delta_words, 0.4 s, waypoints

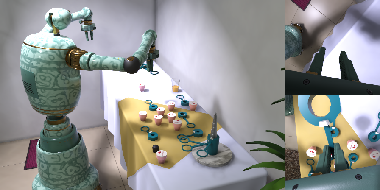R 33 661 1782, 0 100 0, 81 0 58, 9. L -451 623 2429, 1 100 -1, 76 0 65, 30. Base. Camera 928, -1 43 90, 100 2 0

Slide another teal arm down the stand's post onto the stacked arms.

R right 0 tipaway 0 close 9 L away 1 B506465474
